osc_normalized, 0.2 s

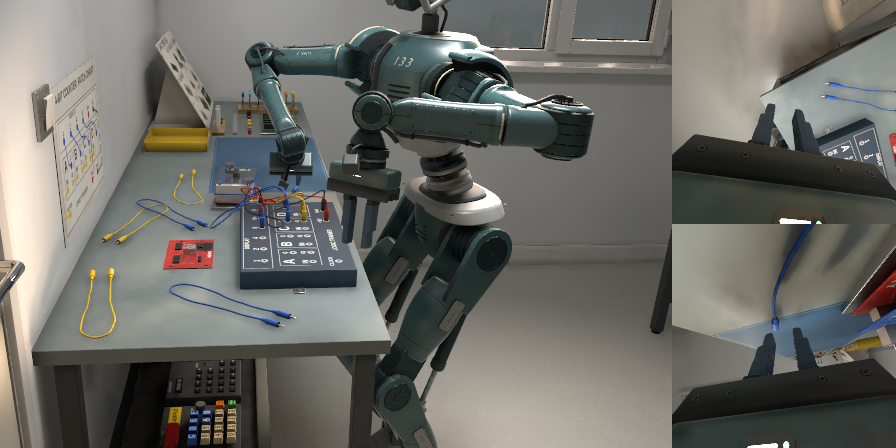R 233 -325 37, -24 -67 -70, 94 -34 0, 26. L 385 434 185, 12 9 -99, 57 -82 -1, 26. Base. Camera 845 1412 628, -37 -86 -36, -92 38 4

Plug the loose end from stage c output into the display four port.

[-0.016, -0.016, -0.018, 0.000, 0.000, -0.041, 0.53, 0.000, 0.000, 0.000, 0.000, 0.000, 0.000, 0.53, 0.000, 0.000, 0.000]
